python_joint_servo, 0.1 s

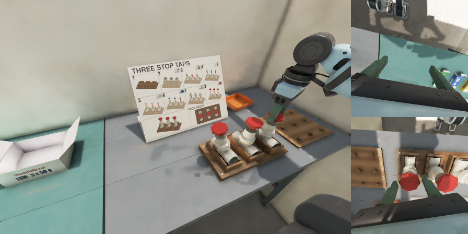R joints 124 81 -76 102 94 -105 6, 443 -497 952, 0 0 -100, -26 96 0, 62. L joints 141 64 -80 134 -65 103 -106, 349 260 995, 0 0 -100, 0 100 0, 110. Torso joints 332. Base. Camera 218 -32 1245, 73 -29 -62, -37 -93 0
right.servo_j([2.167, 1.417, -1.323, 1.778, 1.633, -1.841, 0.103])
right.gripper.move(0.062)
left.servo_j([2.453, 1.114, -1.400, 2.340, -1.141, 1.792, -1.855])
left.gripper.move(0.110)
torso.move(0.332)
base.move(0.000, 0.000, 0.000)

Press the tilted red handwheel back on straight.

right.servo_j([2.184, 1.405, -1.306, 1.764, 1.640, -1.875, 0.103])
